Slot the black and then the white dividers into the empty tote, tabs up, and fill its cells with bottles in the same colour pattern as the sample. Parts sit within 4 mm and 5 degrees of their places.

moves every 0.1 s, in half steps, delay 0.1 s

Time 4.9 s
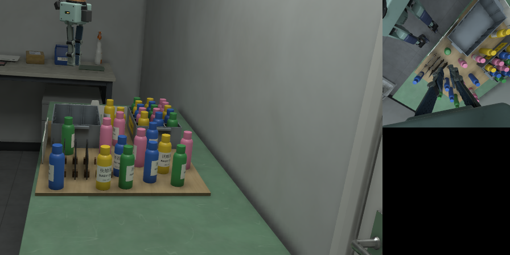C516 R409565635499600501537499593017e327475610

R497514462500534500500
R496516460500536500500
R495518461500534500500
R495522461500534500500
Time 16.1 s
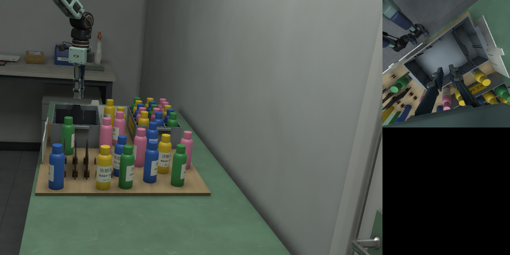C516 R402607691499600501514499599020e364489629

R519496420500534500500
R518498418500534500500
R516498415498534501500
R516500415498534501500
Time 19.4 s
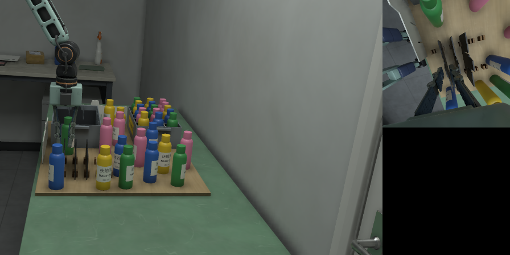C516 R411625605499600500598501522020e359484602

hold
R500500500500500500480
hold
hold
hold
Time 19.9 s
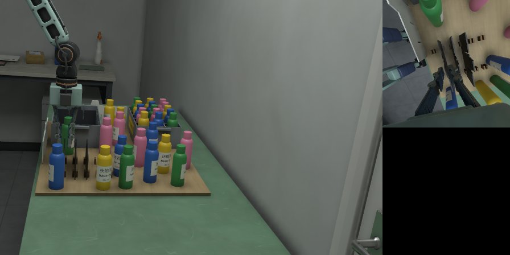C516 R411625605499600500598500522013e359484602

hold
hold
hold
hold
R500482500
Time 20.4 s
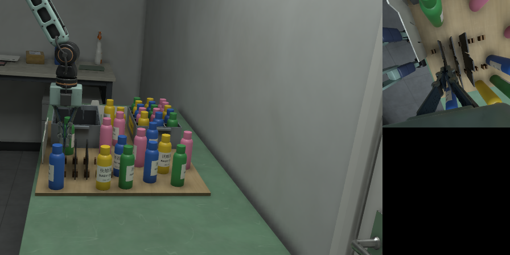C516 R411625605499600500598500522002e359484602

R500460500500498500500
R499436503
R500418507500498500500
R502406515500494500500
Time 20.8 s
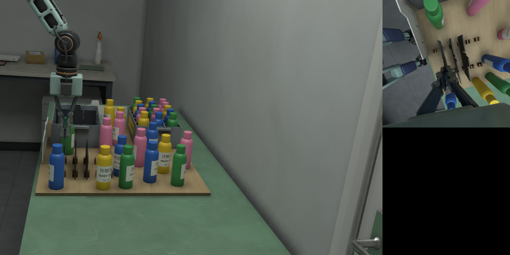C516 R411615605500600500597500523002e352481603

R500400523500490500500
R502408537501484502500
R505416553501478502500
R506442570499472503500
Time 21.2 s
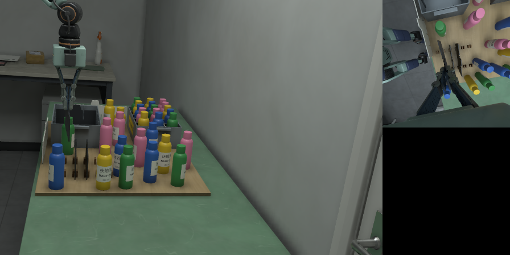C516 R412594612500600501595500532002e338477606

R503466581498466501500
R501486584500464500500
R501496584500464500500
R500502580501464502500
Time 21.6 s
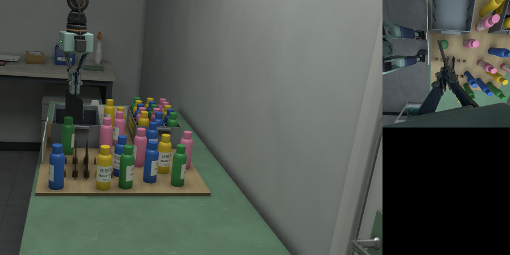C516 R412587629500600499583501555002e336476609

R497502579503464501500
R495502579502464499500
R493502580500464500500
R492502578500464500500e529508508
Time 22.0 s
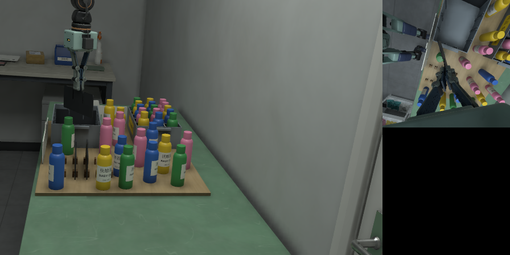C516 R412587647499600499565501576002e341477612

R491502576502464499500
R490502575502464499500
R486504577500464500500
R484506573500466500500
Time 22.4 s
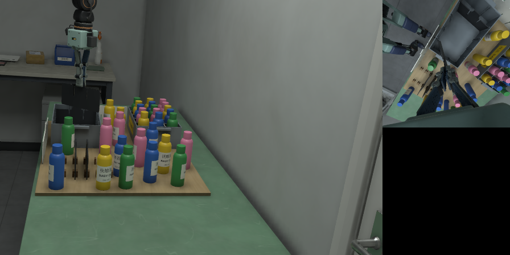C516 R410588664500600499541501591002e347479615

R483506572503464501500
R482506570503464501500
R480508571500466500500
R478510570500466500500
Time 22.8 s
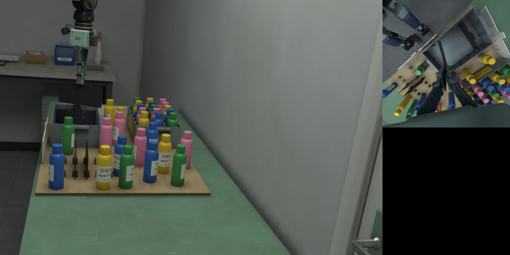C516 R406589680499600499515501599002e353482619

R475512570500464500500
R476516567502464499500
R475522562502468499500
R478530549500474500500
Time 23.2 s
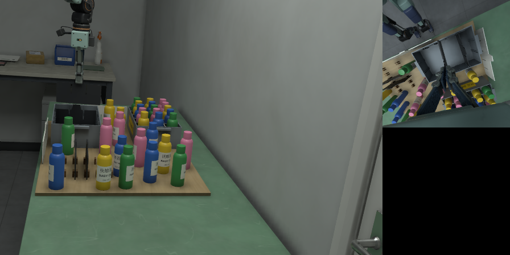C516 R401593695500600499488501599002e359486626

R485534533500482500500
R493528516503490501500
R498520504
R502512499
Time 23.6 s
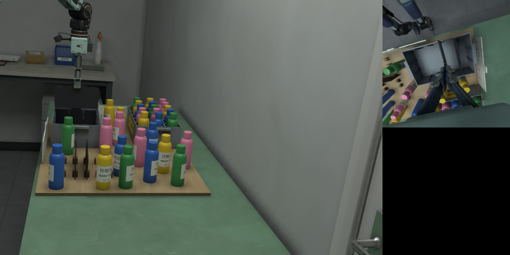C516 R398599701500600499476501597002e363490631

R502506499
R500504500
hold
hold
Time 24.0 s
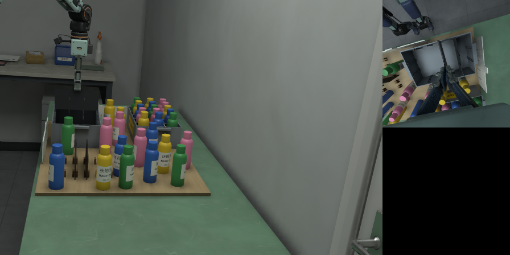C516 R399601701500600499476500597002e363490632

hold
R500504500500502500500
R500510500
R500518500
R502524499e514510500
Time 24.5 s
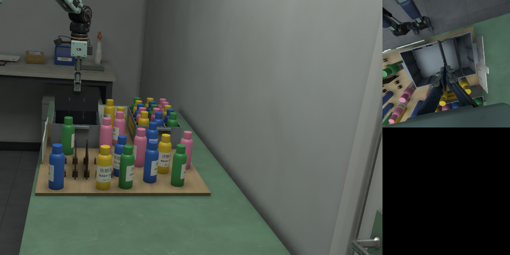C516 R399602701500600499477500597002e364490632

R502530499
R500538500
R500552500
R500562500500500500500
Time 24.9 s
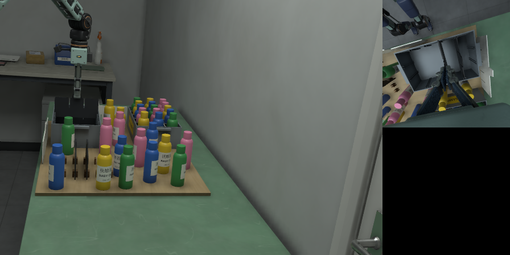C516 R399610701500600500477500597002e367493633

R500562500
R500550500
R500536500
R500524500
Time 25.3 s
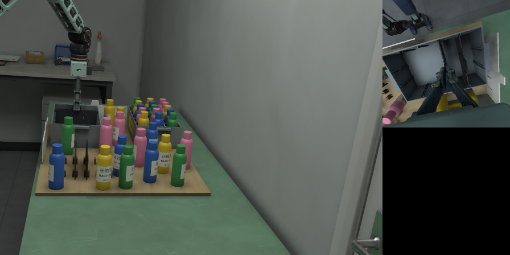C516 R399622701499600499477500597002e371498637

R500512500
R500506500
hold
hold
R500502500500500500510
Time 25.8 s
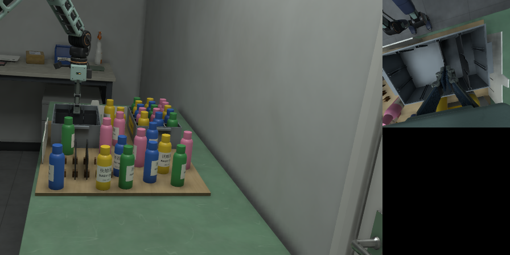C516 R399624701499600500477500597002e373499638

hold
hold
hold
R499498498
